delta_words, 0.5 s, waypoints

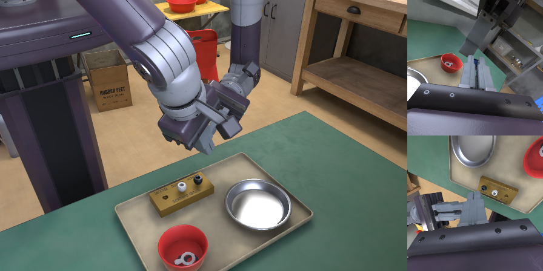R 0 355 459, 23 91 36, -51 42 -75, 0. L -2 355 502, -43 10 -90, -86 -36 37, 8. Camera 531, 0 59 81, 100 0 0

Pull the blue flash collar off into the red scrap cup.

R left 3 down 11 near 47 tipnear 3 ccw 1 tipright 2 close 1 L away 1 close 8
